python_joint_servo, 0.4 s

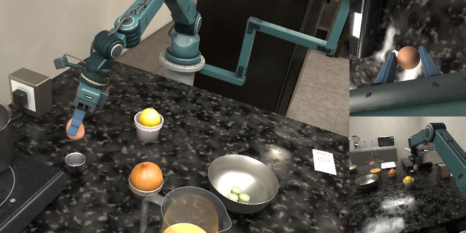R joints -6 50 60 23 50 46, 670 -8 90, 32 -22 -92, -84 -51 -17, 42. Camera 1305 481 672, -78 -29 -56, -41 90 12
arm.servo_j([-0.106, 0.879, 1.047, 0.397, 0.865, 0.810])
arm.gripper.move(0.042)

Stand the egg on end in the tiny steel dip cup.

arm.servo_j([-0.222, 1.093, 0.654, 0.796, 0.921, 0.298])
arm.gripper.move(0.036)
